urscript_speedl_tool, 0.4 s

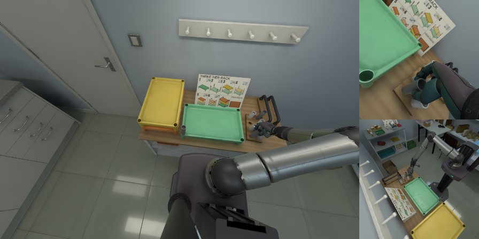R 581 830 358, 0 100 0, -15 0 99, 27, tips 15 22 125, 24 63 126, 6 65 125, -10 40 66, -22 39 60. Base. Camera 959, 0 87 48, 100 0 0

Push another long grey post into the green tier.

speedl(in_tool([0.073, 0.052, -0.169, 0.00, 0.00, 0.00]), a=5)
rq_move(225)
set_thumb([0.001, 0.012, -0.002])
set_index([-0.001, -0.007, -0.002])
set_middle([0.000, -0.008, -0.003])
set_ring([0.000, 0.000, -0.010])
set_little([0.001, 0.002, -0.006])
set_base([0.000, 0.000, 0.000])
